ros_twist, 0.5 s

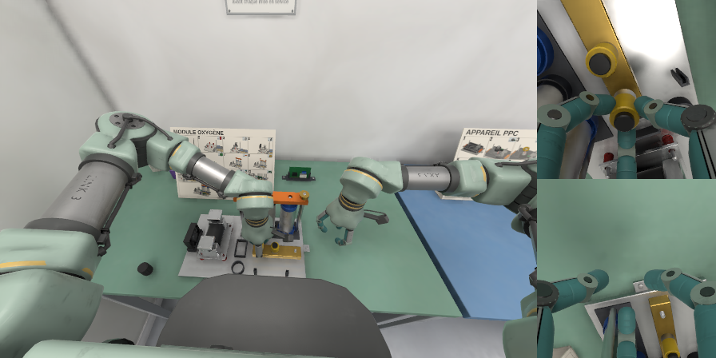R 389 -185 980, 0 0 -100, -70 71 0, 38, tips 0 -27 146, 23 14 147, -24 14 147. L 352 47 944, 0 0 -100, -99 -13 0, 20, tips 0 16 146, 17 -10 146, -15 -9 146. Base. Camera 107 3 1491, 70 4 -72, 5 -100 0

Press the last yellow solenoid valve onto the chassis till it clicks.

right_twist: {linear: {x: 0.000, y: 0.004, z: -0.001}, angular: {x: 0.00, y: 0.00, z: 0.00}}
right_gripper: {position: 0.039}
right_thumb: {thumb_x: 0.000, thumb_y: 0.000, thumb_z: 0.000}
right_index: {index_x: 0.000, index_y: 0.000, index_z: 0.000}
right_middle: {middle_x: 0.000, middle_y: 0.000, middle_z: 0.000}
left_twist: {linear: {x: 0.000, y: 0.003, z: -0.003}, angular: {x: 0.00, y: 0.00, z: 0.00}}
left_gripper: {position: 0.005}
left_thumb: {thumb_x: 0.000, thumb_y: 0.000, thumb_z: 0.000}
left_index: {index_x: 0.000, index_y: 0.000, index_z: 0.000}
left_middle: {middle_x: 0.000, middle_y: 0.000, middle_z: 0.000}
cmd_vel: {linear: {x: 0.000, y: 0.000}, angular: {z: 0.000}}
